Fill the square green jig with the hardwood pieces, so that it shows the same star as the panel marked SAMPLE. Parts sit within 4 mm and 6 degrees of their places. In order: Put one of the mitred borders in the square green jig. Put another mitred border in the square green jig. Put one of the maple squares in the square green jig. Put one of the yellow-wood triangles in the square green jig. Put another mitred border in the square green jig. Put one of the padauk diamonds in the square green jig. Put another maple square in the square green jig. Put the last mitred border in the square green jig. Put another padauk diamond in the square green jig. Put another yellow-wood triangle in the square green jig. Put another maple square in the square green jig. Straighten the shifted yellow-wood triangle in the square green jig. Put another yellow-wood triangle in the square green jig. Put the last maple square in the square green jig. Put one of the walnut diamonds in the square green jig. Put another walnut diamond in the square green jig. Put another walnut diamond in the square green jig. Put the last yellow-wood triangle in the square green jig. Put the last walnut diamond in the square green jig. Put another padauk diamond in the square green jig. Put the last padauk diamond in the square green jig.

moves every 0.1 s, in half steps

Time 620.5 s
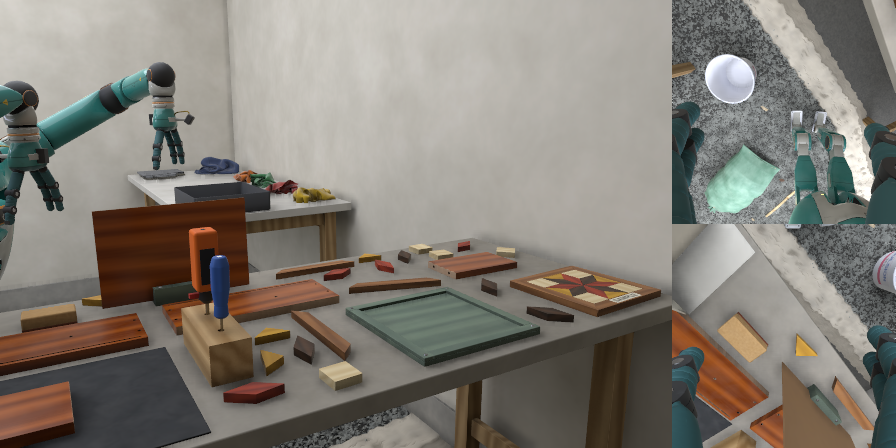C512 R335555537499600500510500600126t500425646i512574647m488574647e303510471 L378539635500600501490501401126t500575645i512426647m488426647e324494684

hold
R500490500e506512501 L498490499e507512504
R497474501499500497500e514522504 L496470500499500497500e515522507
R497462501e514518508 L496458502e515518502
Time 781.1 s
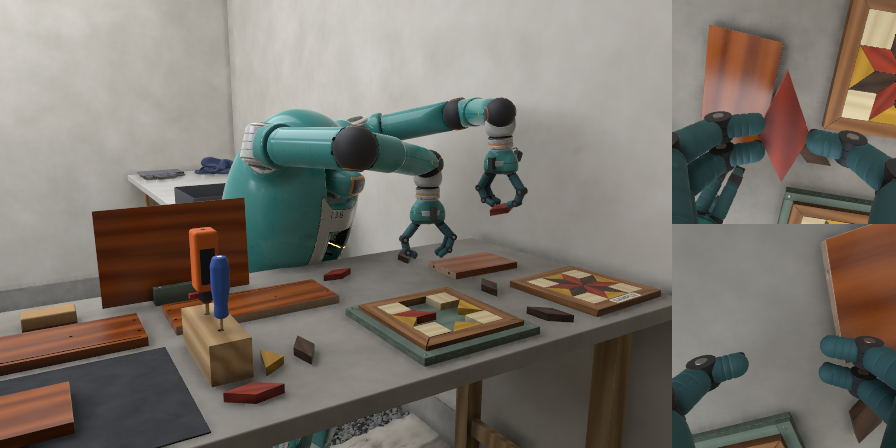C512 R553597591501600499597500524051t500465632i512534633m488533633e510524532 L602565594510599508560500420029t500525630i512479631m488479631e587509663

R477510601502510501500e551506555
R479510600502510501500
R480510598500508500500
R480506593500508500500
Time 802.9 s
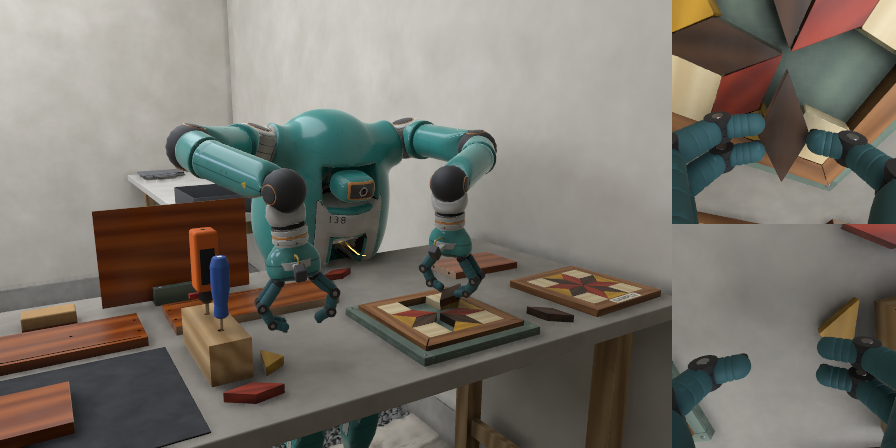C512 R485594471510599503405511472047t500467630i512531630m488531631e427522521 L558597522508599511421500561029t500525630i512479631m488479631e583529584

R500500500
hold
Rt500498503i500505506m500505506
Rt500494510i500509515m500509515
Rt500481515i500516514m500516514
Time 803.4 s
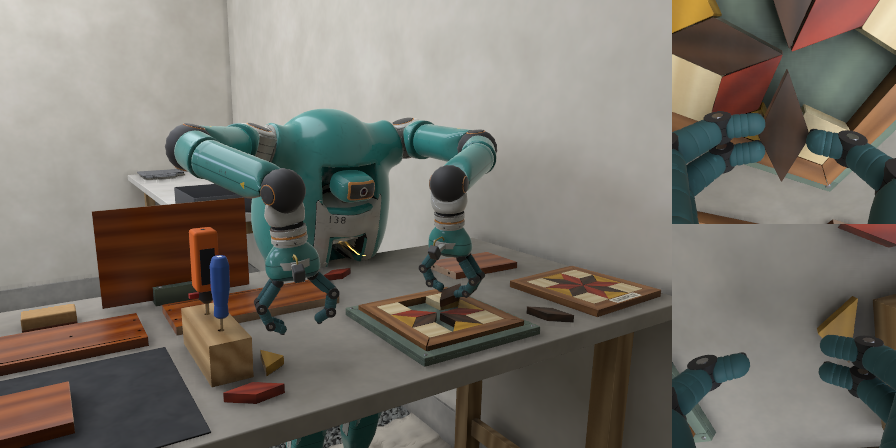C512 R485594471510599503405511472054t500465633i512536637m488536637e427522521 L558597522508599510421500561029t500525630i512479631m488479631e583529584

Rt500474512i500524510m500524510
Rt500472507i500528504m500529504
Rt500477502i500523502
Rt500483500m500514500
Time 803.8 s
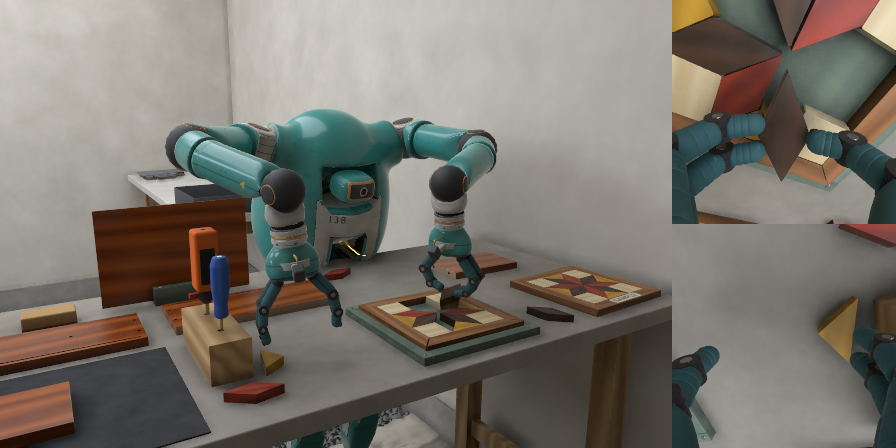C512 R485594471510599503405511472108t500438646i512562647m488563647e427522521 L558597522508599510421500561029t500525630i512479631m488479631e583529584

Rt500491499i500508499m500507499
hold
hold
Ri500501500
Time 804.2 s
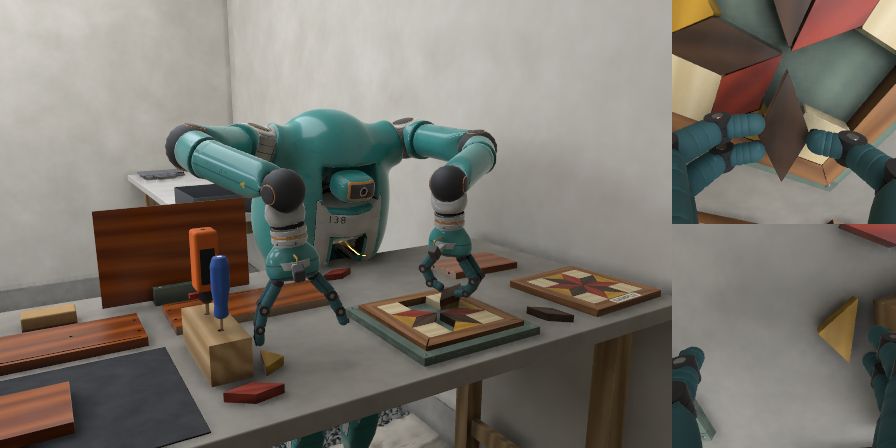C512 R485594471510599503405511472126t500425646i512574646m488573647e427522521 L558597522508599510421500561029t500525630i512479631m488479631e583529584

hold
R500502500
R500512500
R501524503 Lt500486492i500511495m500511495
R501530503500498500500
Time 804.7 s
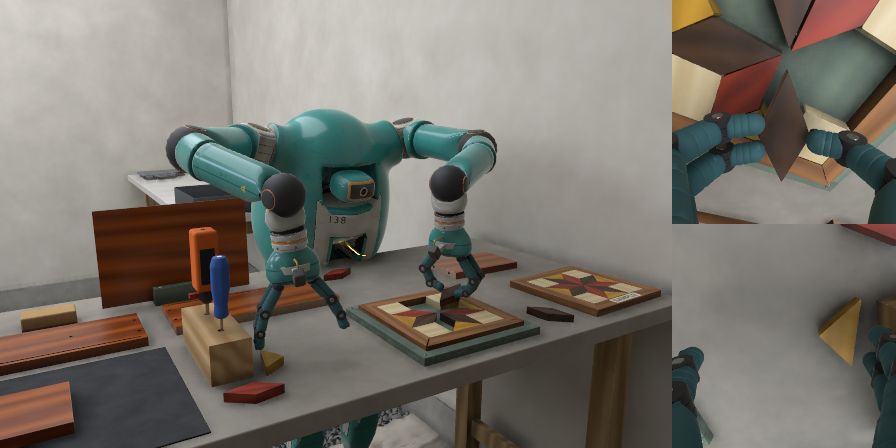C512 R485597471510599503405511472126t500425646i512574647m488573646e427523521 L558597522508599510421500561029t500525630i512479631m488479631e583529584

R502530501e506508499
R500526500
R500518500
hold
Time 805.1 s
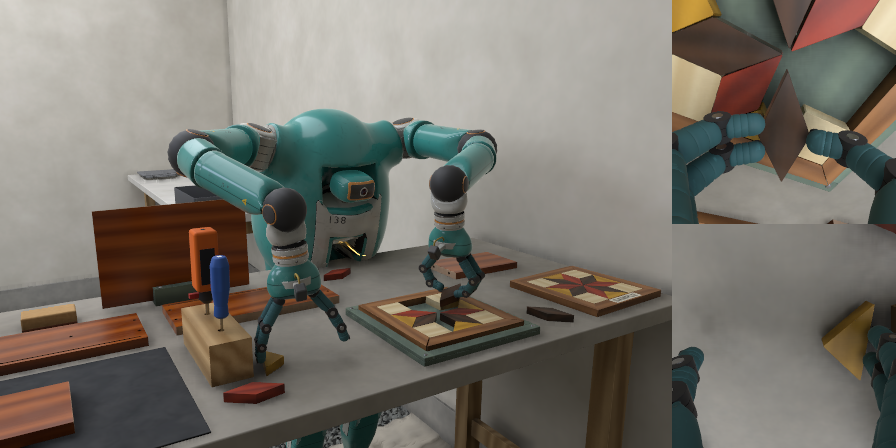C512 R485602471510599503405511471126t500425646i512574647m488574646e428525520 L558597522508599510421500561029t500525630i512479631m488479631e583529584

R502502501
R512500503
R523500505
R534500507
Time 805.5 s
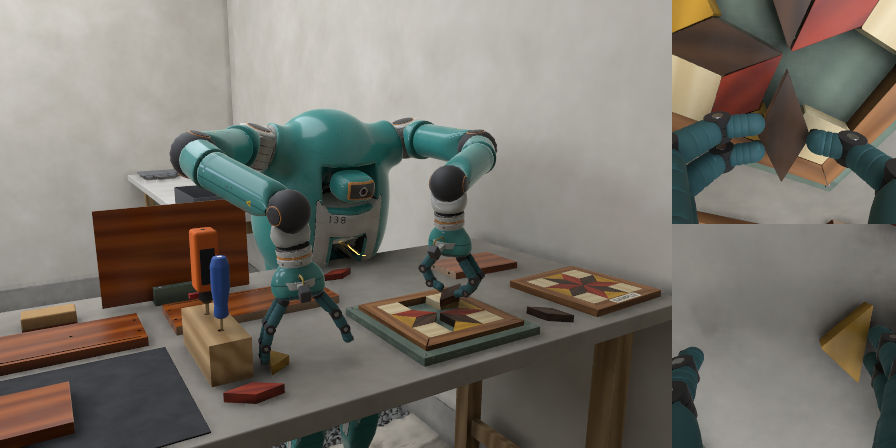C512 R487603472510599503405511471126t500425646i512574647m488574646e430525520 L558597522508599510421500561029t500525630i512479631m488479631e583529584

R540500508
R543500510
R543498510
R543500510
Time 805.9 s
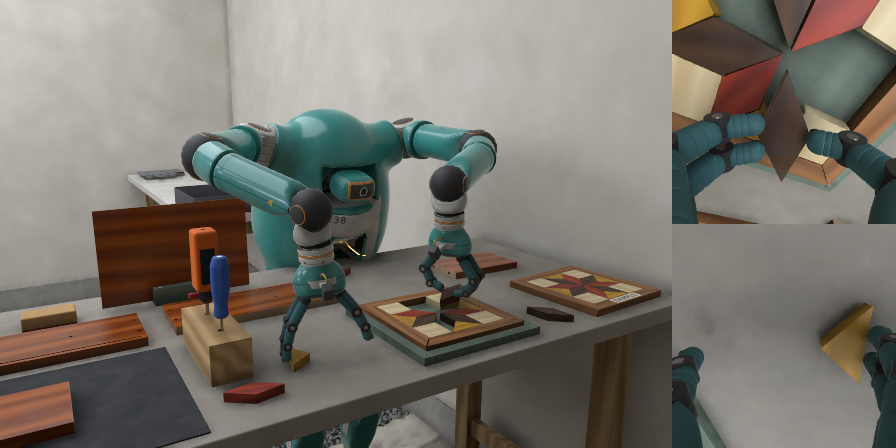C512 R497602474510599503405511471126t500425646i512574647m488574646e436526519 L558597522508599510421500561029t500525630i512479631m488479631e583529584

R540500508
R532500508
R525500506
R512500503
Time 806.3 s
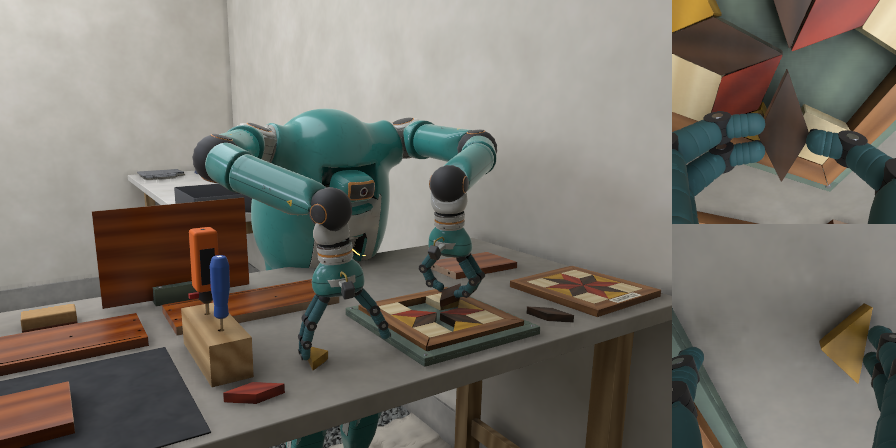C512 R504603476510599503405510471126t500425646i512574647m488574646e441527519 L558597522508599510421500561029t500525630i512479631m488479631e583529584

R504496500
R500484500e500484500
R500472500
R500464500
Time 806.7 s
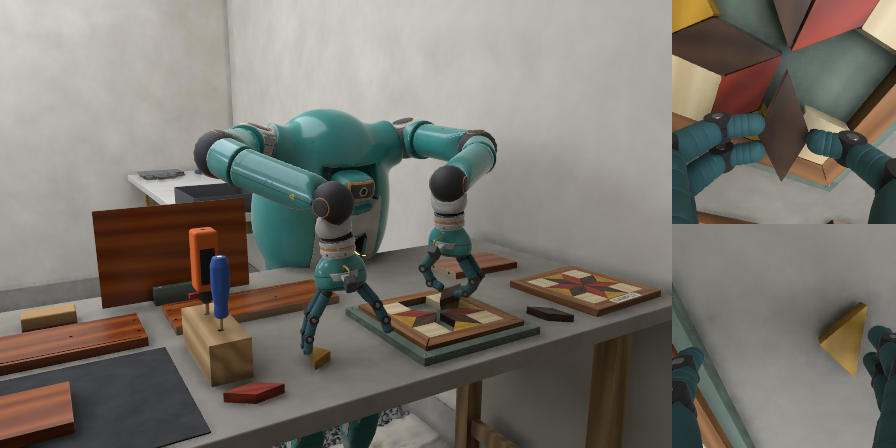C512 R504599476510599503405511471126t500425646i512574647m488574646e441524519 L558597522508599510421500561029t500525630i512479631m488479631e583529584

R500462500
R500476500
R500492500
hold
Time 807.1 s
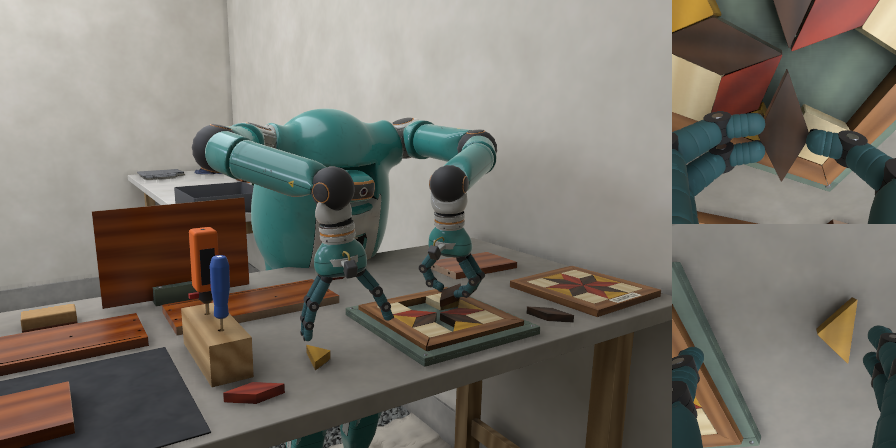C512 R504594476510599503405511471126t500425646i512574647m488574646e441522519 L558597522508599510421500561029t500525630i512479631m488479631e583529584

hold
R497500501500484500500t500504500i500496500m500495500
R494500499499468502500t500512500i500488500m500487500
R492502498499458502500t500512500i500488500
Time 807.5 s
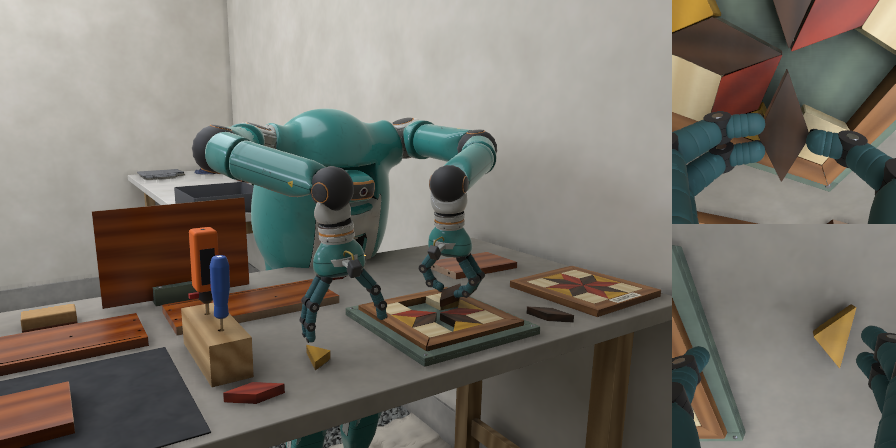C512 R503594476509600504411510456116t500432646i512566647m488565647e441522519 L558597522508599510421500561029t500525630i512479631m488479631e583529584

R494500499499450502500t500510500i500489500m500489500
R492500498499444502500t500507500i500489500m500488500
R490502496499440502500t500506500i500489500m500488500
R489504495499436502500t500506500i500489500m500488500e507502500
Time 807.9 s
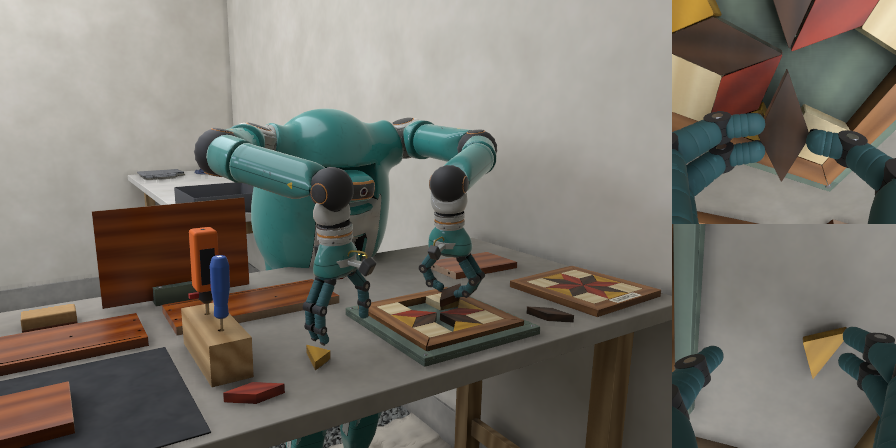C512 R501594475506600506438509422093t500442646i512553647m488551647e442524519 L558597522508599510421500561029t500525630i512479631m488479631e583529584

R489502498498436503500t500506499i500489499m500488496e507498500
R491502499498436503500t500507500i500489495m500488492e507500500
R491504499499436502500t500508499i500488490m500487486e504502500
R490504496499436502500t500509499i500487485m500488487e503502499
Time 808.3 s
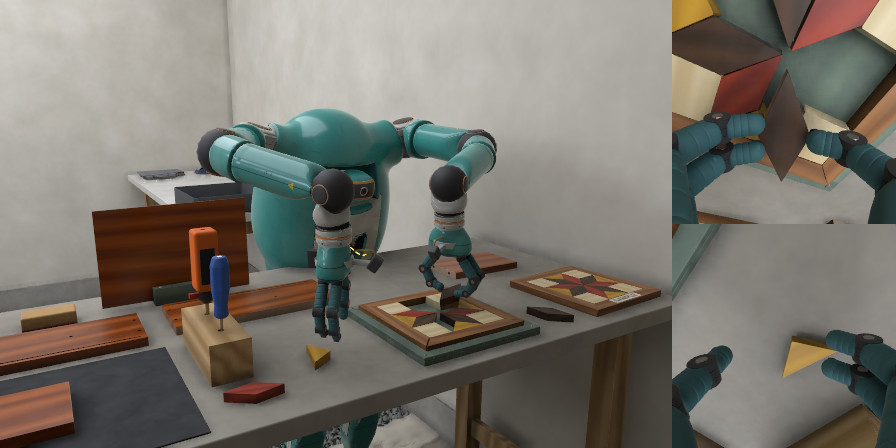C512 R499595475501600507482507402069t500450646i512538640m488535636e443524519 L558597522508599510421500561029t500525630i512479631m488479631e583529584

R490504496499436502500t500509495i500489488m500491491
R489506498499436502500t500510492i500497494m500497497
R490504496498436499500t500510488i500497497m500498499
R492504498498436499500t500512488i500498499 L500500500
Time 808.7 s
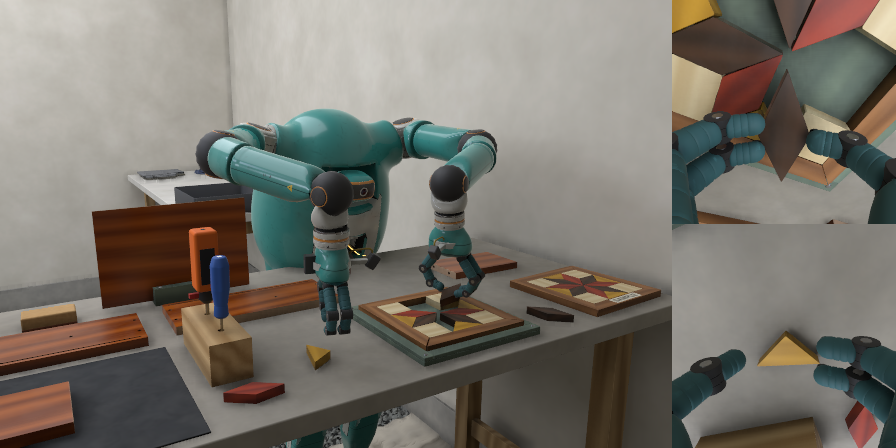C512 R497596474499600505531505405049t500464636i512530631m488529631e442525519 L558597522508599510421500561029t500525630i512479631m488479631e583529584

R491506499498436499500t500509494i500500499m500498499
R491506499498438499500t500503503i500496499m500495499
R492508498498438499500t500497502i500499500m500499500e493498500
R492508498500436500500t500499497e494496501
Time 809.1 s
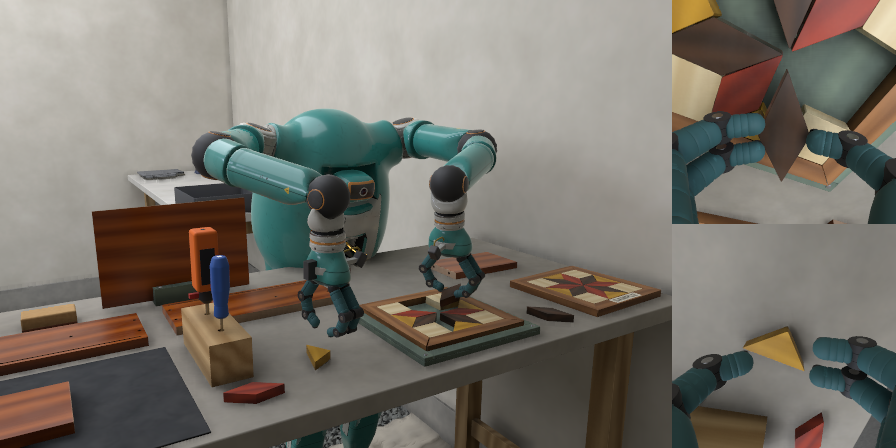C512 R495597473498600502572503430042t500468634i512528630m488526630e440526519 L558597522508599510421500561029t500525630i512479631m488479631e583529584

R492506498500436500500t500502495m500502501
R491508499498436499500
R494508499498436499500i500497499m500498499
R494508499500436500500t500501500i500500501m500501500
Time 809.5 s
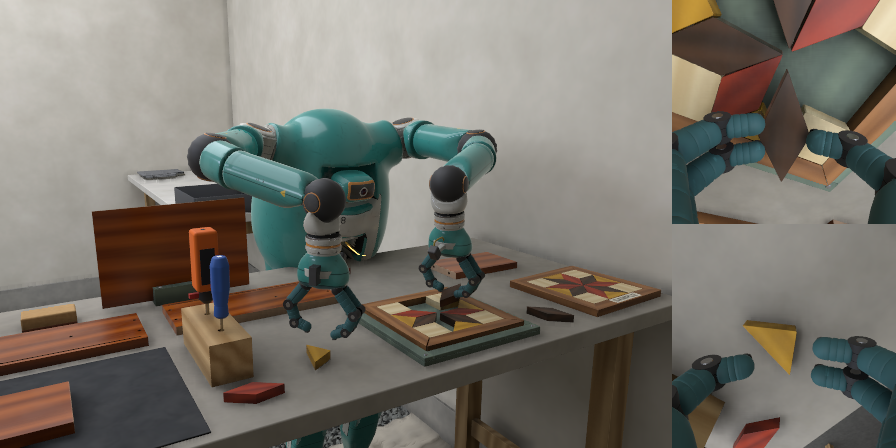C512 R494599473498600500596502473040t500470630i512527630m488527630e438526519 L558597522508599510421500561029t500525630i512479631m488479631e583529584

R494508499501438498500t500501500
R492508498501442498500i500501501
R492506498501446498500e493498500
R496504500501454498500
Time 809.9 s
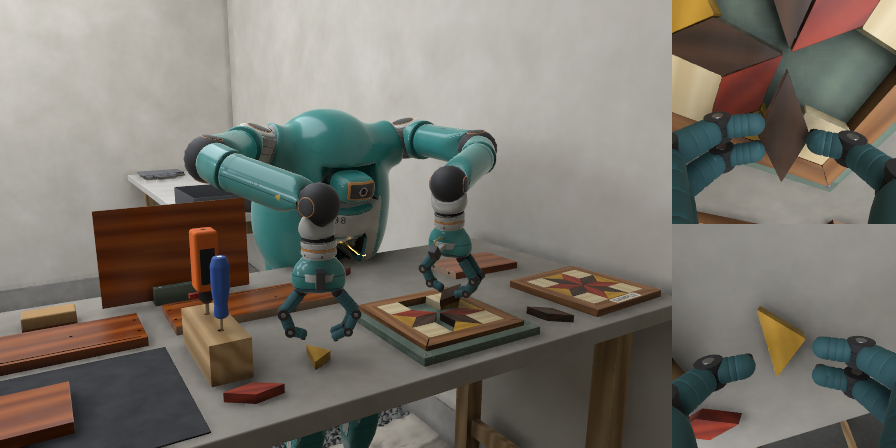C512 R492601473499600500599501515040t500471630i512528631m488528631e437527519 L558597522508599510421500561029t500525630i512479631m488479631e583529584

R496504500500464500500
R498504499500480500500
hold
hold
R500500500500500500500 Lt500485491i500510496
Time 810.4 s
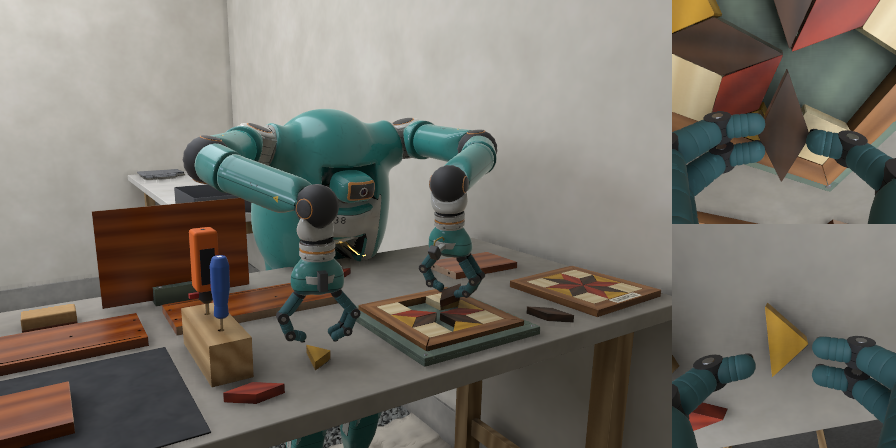C512 R492601473500600500596500528040t500471630i512528631m488528631e436528519 L558597522508599510421500561029t500525630i512479631m488479631e583529584

hold
R500502500
R502516501 L495504492505502503500
R503530499 L491510488509502505500
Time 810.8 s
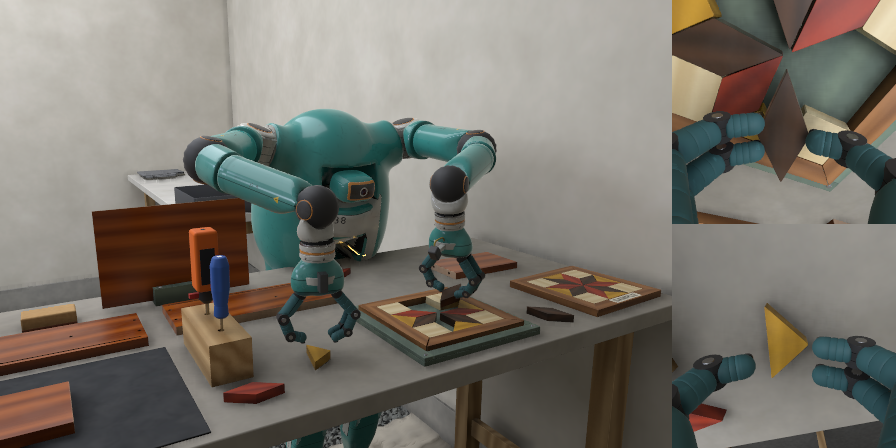C512 R492602473500600500596500528040t500471630i512528631m488528631e436528519 L558597522507599512421499562029t500524630i512478631m488478631e581530583

R501532498500498500500 L492512490
R500524500 L498510496
R501512503 L499508497
L496508495
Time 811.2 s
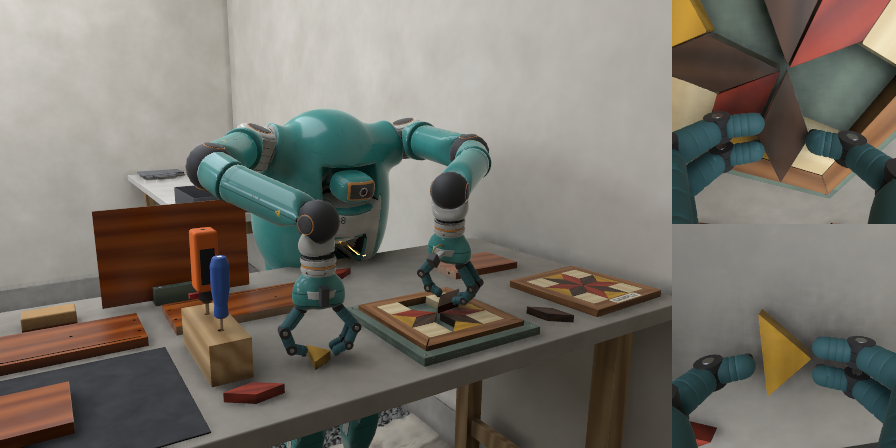C512 R492608473500600500596500529040t500471630i512528631m488528631e437531519 L557600520506599514421496562029t500524630i512478631m488478631e577532582

L496508495
L498508496
L500508500
L501510503
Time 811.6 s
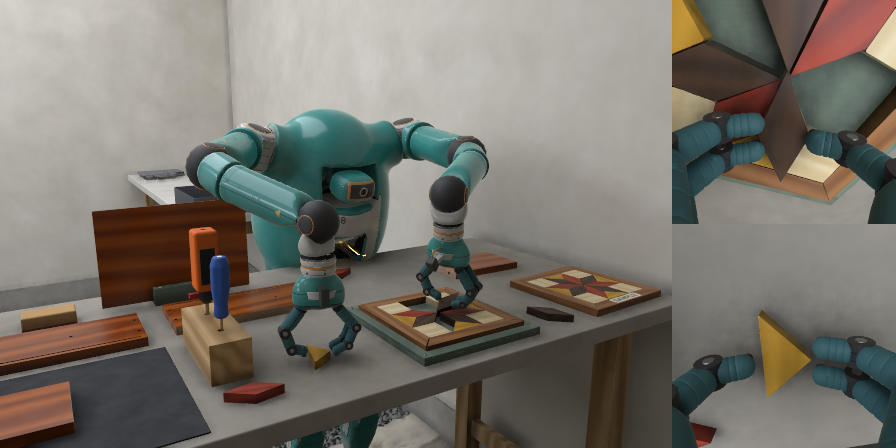C512 R492608473500600500596500529040t500471630i512528631m488528631e437531519 L556601520506599514421496562029t500524630i512478631m488478631e576533581

L510510506488500509500
L513508510478500517500
L511502509483500513500
hold
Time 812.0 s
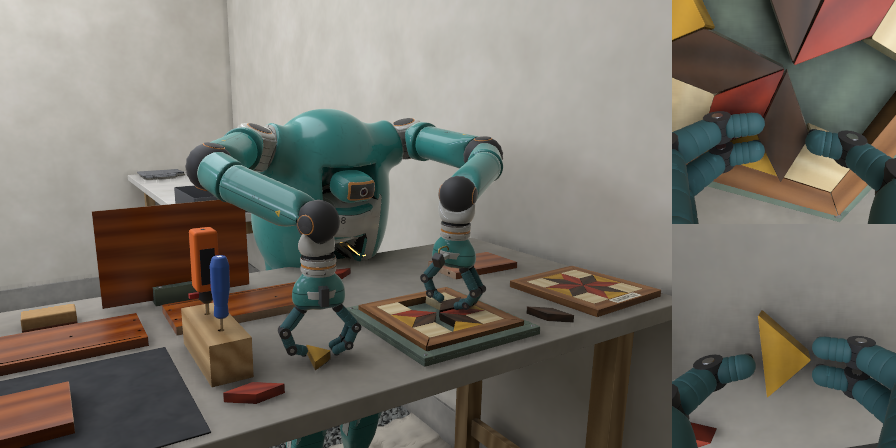C512 R492608473500600500596500529040t500471630i512528631m488528631e437531519 L558603521498600503422497563029t500524630i512478631m488478631e588533587

L500500500
hold
Rt500505500i500495500m500496500 Lt500489494i500509496m500509496
Rm500495500 Lt500496498i500503499m500503499
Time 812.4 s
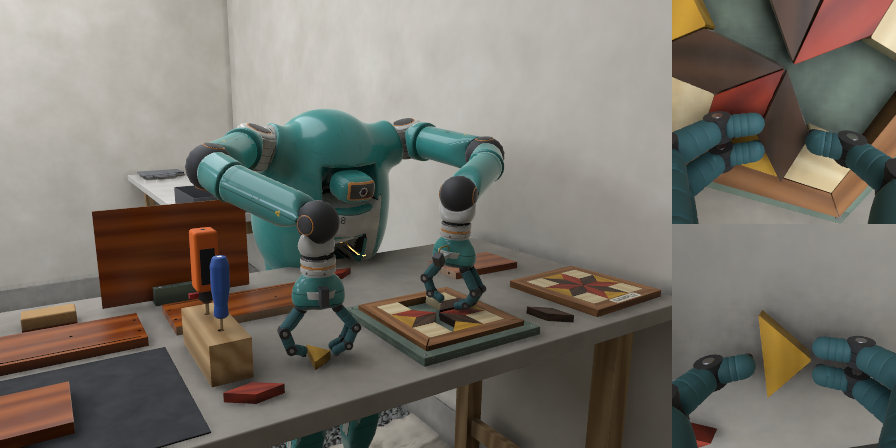C512 R492608473500600500596500529039t500471630i512527631m488528631e437531519 L558603521498600503422497563029t500524630i512478631m488478631e588534587

Rt500505500i500495500m500495500 L500498500t500501500i500499500m500499500
Rt500503500i500495500m500495500 L500496500t500502500i500498500m500498500
Ri500495500m500495500 Lt500504500i500496500m500496500
Rt500502500i500495500m500495500 L500496500t500507500i500492500m500492500
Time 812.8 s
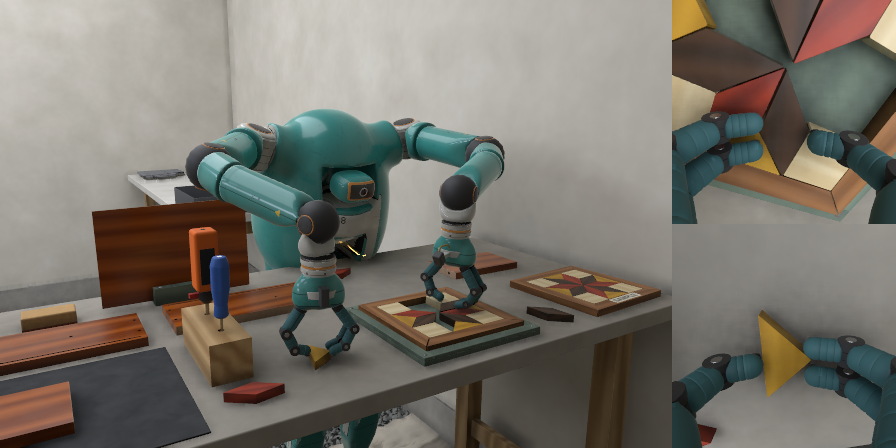C512 R492608473500600500596500529028t500476630i512521631m488522631e437531519 L558603521498600503422497563032t500526629i512476632m488477632e588533587

Rt500503500i500495500m500495500 L500492500i500493499m500493499
Rt500504500i500495500m500495500 L500482500
Rt500501500i500495500m500495500 L503476499500498500500t500501500
Rt500504497i500496497m500497498 L517480499500484500500
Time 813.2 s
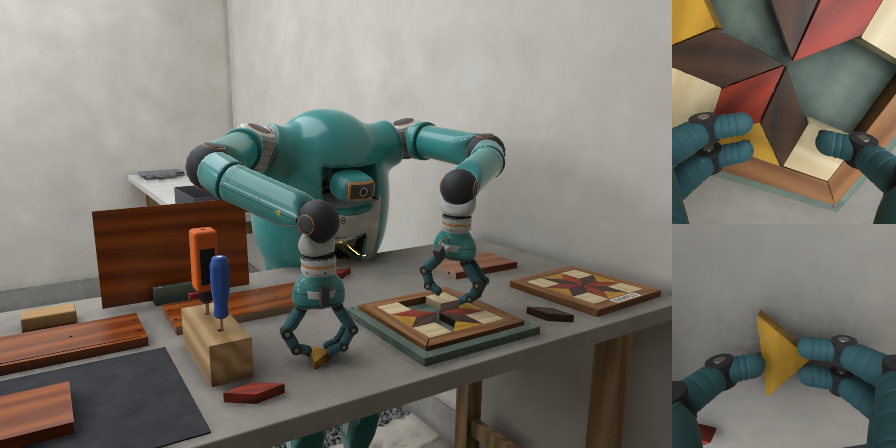C512 R492608473500600500596500529023t500478631i512517632m488518631e437531519 L558599521498600503422497562045t500532629i512470631m488470631e589531587

Rt500509494i500493495m500493495 L532486498500470500500
Rt500513492i500490493m500490494 L544490497500458500500
R501498498i500490494m500490495 L553492498500450500500
R501488498t500514493i500488494m500489495 L561494500501442498500
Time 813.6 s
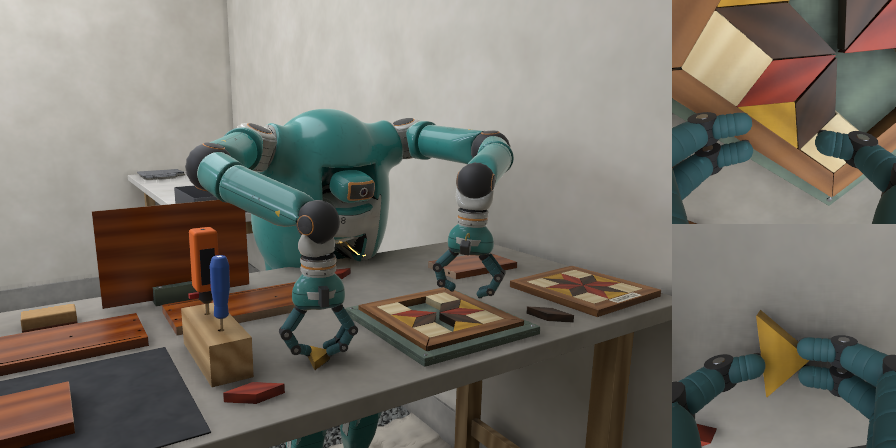C512 R492608473500600500596500529023t500478630i512517631m488518631e437531519 L567596521497600502407497536045t500531629i512470631m488470631e593530590

R503474502500502500500 L567494499501438498500
R510464511500508500500 L569496498501436498500
R519460523500514500500 L567500499499436497500
R536468541498528499500 L568504500499436497500
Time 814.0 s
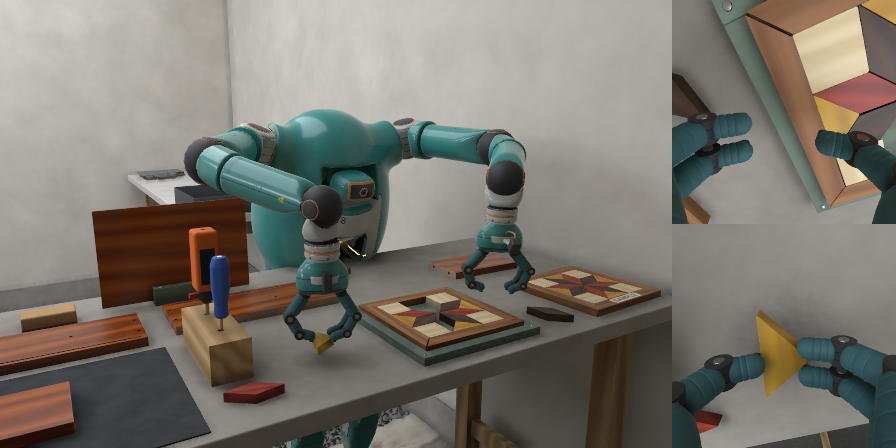C512 R494601475500600500597500523023t500478630i512517631m488518631e436528519 L582596520498600500401498488045t500531629i512470631m488470631e597529593

R553480559498542499500e512480500 L568508500501436498500
R565484573500550500500e524482499 L568512497501436498500
R569484578501556498500e532486498 L566512496501438498500
R570490581501558498500e537492497 L561516500501442498500
